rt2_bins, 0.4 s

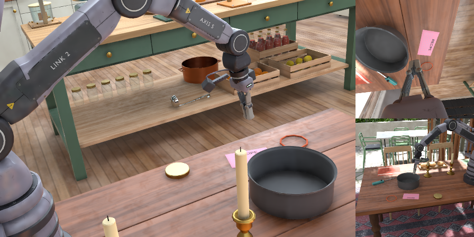R 590 62 942, 20 3 -98, -14 99 0, 0. Camera 68 -736 1394, 34 84 -43, 90 -43 -11

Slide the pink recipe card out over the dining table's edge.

0 157 149 78 129 120 134 255
